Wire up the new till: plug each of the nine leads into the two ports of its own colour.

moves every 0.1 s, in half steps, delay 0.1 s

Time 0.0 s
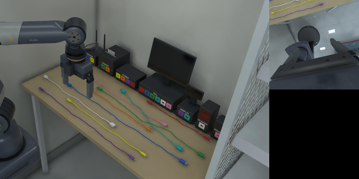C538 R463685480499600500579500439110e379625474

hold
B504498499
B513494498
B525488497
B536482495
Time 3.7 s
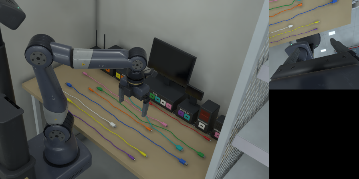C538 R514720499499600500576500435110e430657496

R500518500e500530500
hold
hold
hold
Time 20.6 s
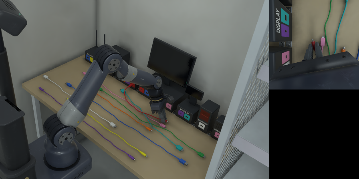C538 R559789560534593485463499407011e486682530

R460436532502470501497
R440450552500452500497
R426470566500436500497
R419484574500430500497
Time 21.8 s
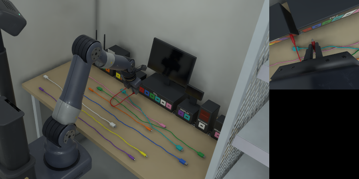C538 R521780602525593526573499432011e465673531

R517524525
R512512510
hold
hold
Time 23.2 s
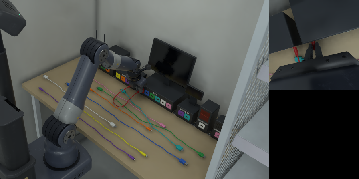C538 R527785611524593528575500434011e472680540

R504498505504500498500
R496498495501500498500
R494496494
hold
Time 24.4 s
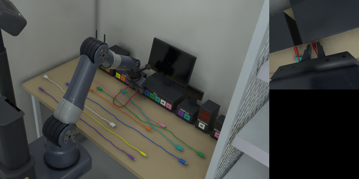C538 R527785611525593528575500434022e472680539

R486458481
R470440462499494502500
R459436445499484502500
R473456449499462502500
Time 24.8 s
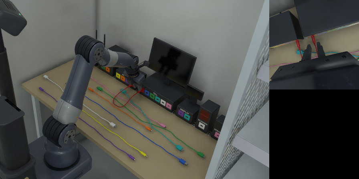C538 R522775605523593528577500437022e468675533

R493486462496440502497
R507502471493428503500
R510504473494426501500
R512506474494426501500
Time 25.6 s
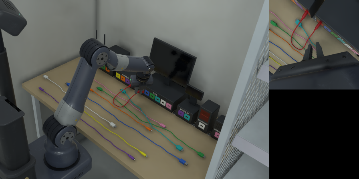C538 R524773592490595528595500531016e473674526

R511508472495430497500
R507516478495442497500
R503528485497458498497
R499534494498476499497
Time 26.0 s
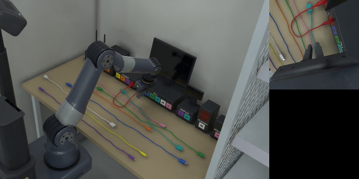C538 R526776587481597518571501571016e479678528

R494532501
R495520504
R497506501
hold
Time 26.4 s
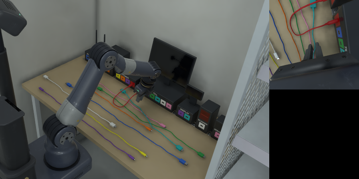C538 R525782587480597516566501575013e482680531

hold
hold
R500512500501508498500
R497528501501514498500
R494538501500514500500
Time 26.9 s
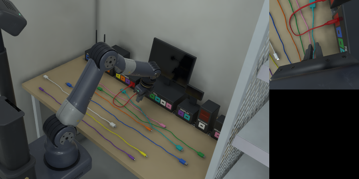C538 R525783587481597517568500574013e482680531

R496538502500510500500
R495534504500506500500
R495526504500502500487
R497512501
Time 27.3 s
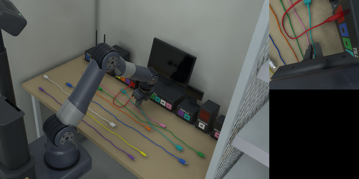C538 R524791588482597518573500568013e483683533

R498502499
hold
hold
hold
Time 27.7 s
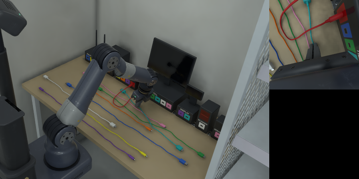C538 R524792588482597518573500568002e484683534

R514496490
R530494479
R544496469
R553498463
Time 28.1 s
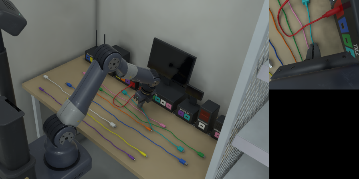C538 R528792585482597518573500568002e485684533

R558498462
R558498462
R558498462
R559498460
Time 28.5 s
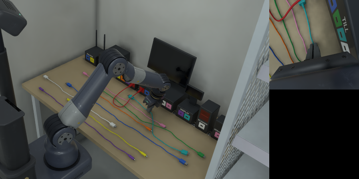C538 R543792576482597519573501568002e493687529

R558500462
R554500464
R546502470
R534504477500500500526
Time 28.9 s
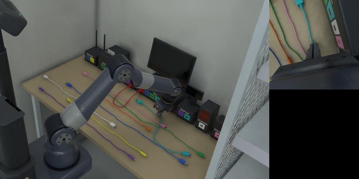C538 R553792570482597519573501568002e499691526

R516502486
hold
hold
hold
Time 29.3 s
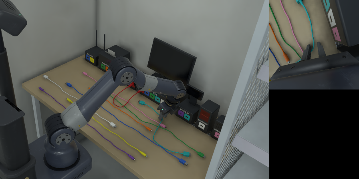C538 R557792568482597519573501568028e501693525

hold
R500496500
R502482497
R502464494
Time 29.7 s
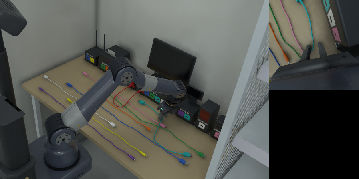C538 R557791568482597518573501568028e501693525

R488448507502498501500
R469442525505496503500
R443452551507496507500
R422466569509494508500
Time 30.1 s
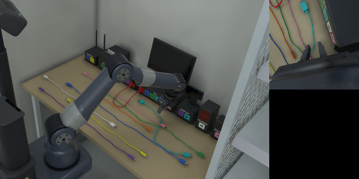C538 R553781571480596520572500569028e498689524

R418476571509492508500
R428480563509494508500
R449498546506496506500
R472514525502498504500
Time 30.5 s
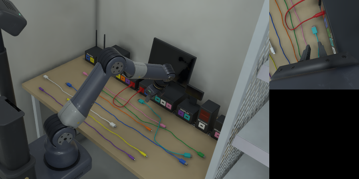C538 R536777586473593525569500573028e489684529

R488514511
hold
hold
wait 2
R492510516506496494500
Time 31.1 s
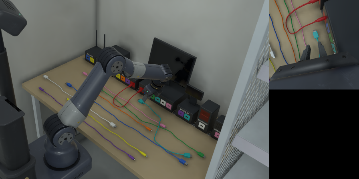C538 R534779588472593525568501573028e489685530

R483524534511492490500
R479542539508492491500
R480552530505496496500
R484546518
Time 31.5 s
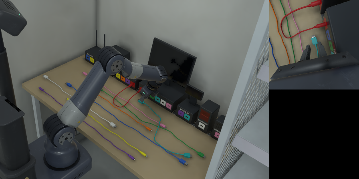C538 R531786594476593529565493576028e489686533

R487530506497500501500
R487516494491500506500
R489504488489500510472
R492498490493500507500
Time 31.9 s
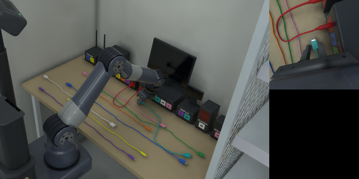C538 R528792595473593526565498576028e490689536

R496498495
hold
hold
hold
R499478497
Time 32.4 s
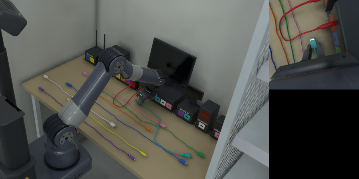C538 R528792594471593524565501576020e491689537

R500456496500504500500
R505440492500518500500
R509442487500534500500
R511460483500552500500
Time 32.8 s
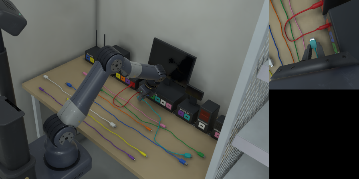C538 R529782593474593527574501567020e486684532

R515482481500566500500
R516494479500570500500
R514496478501570498500
R514494478501572498500
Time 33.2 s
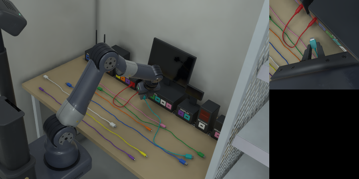C538 R532779589491593536597500522020e481678526

R515494477500572500500
R515494477500572500500
R515494477500570500500
R515496477500570500500
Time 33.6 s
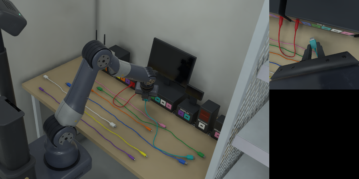C538 R536778584511593536595500469020e475673522

R516500479500566500500
R524512496500550500500
R531526515499534502500
R530532524
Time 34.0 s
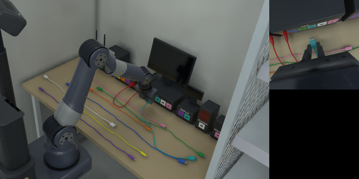C538 R540780583523593529578500438020e473673523

R522526521500506500500
R512514510
hold
hold
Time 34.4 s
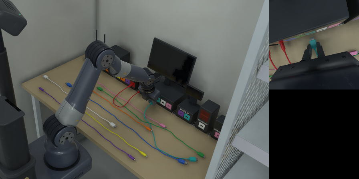C538 R544785587524593528575500434020e478677528

hold
R500498500
hold
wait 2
R506498506
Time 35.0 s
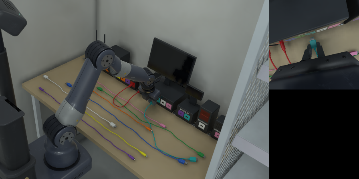C538 R544785587524593528575500434020e479677528

R512498515500498500500
R514498516
R513498513
R513498513503500499500
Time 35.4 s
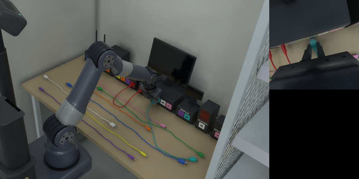C538 R546785590524593527576500435020e480679530

R512498515504500498500
R515498517
R516498520503500495500
R512498515
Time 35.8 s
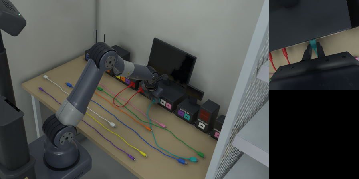C538 R548785591524593527575500434020e482680531

hold
R504498505504498498500
R496496495500498500500
R494496494500500500500
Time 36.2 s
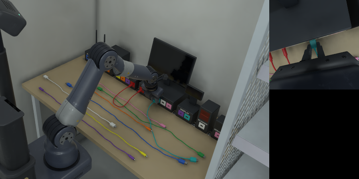C538 R548785591524593527576500435020e481680531

hold
hold
R499496502
R502496504500500500511
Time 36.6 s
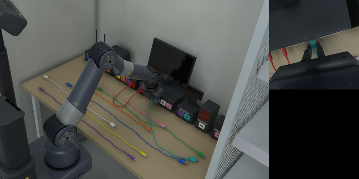C538 R548785591524593528575500434020e481680531

R504496505
hold
hold
R497496498
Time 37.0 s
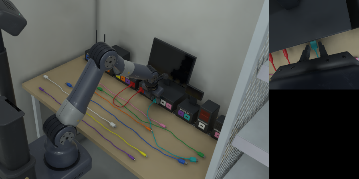C538 R548785592524593527575500434031e481680531

R492480490
R484462480
R468444460500502500500
R459436445500510500500
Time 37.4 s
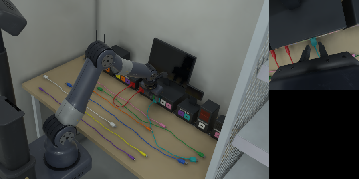C538 R546779589524593528575500434031e479678529

R476454441502534501500
R499482447503558499497
R512498453501570498500
R516504458499572497500
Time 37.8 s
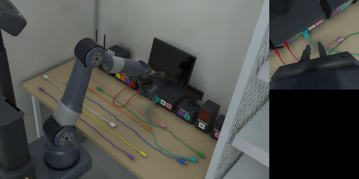C538 R542771577532593520552501415028e469671520

R519506460499572497500
R517506459499574497496
R517504459500574496500
R516504458500572496500
